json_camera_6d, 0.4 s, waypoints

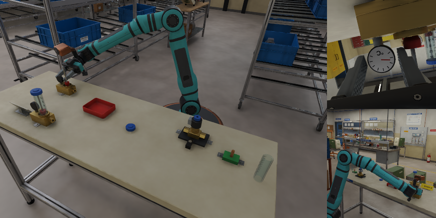R -561 -172 1153, -43 75 -51, 90 29 -33, 46. Base. Camera 620, 5 -82 -57
{"arm": {"position": [-0.561, -0.172, 1.153], "rotation": [0.095, 0.600, 0.794, 0.899, 0.290, -0.327], "gripper": 0.046}, "base": [0.000, 0.000, 0.000]}

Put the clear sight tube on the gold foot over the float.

{"arm": {"position": [-0.547, -0.198, 1.157], "rotation": [0.144, 0.507, 0.850, 0.904, 0.283, -0.322], "gripper": 0.058}, "base": [0.000, 0.000, 0.001]}
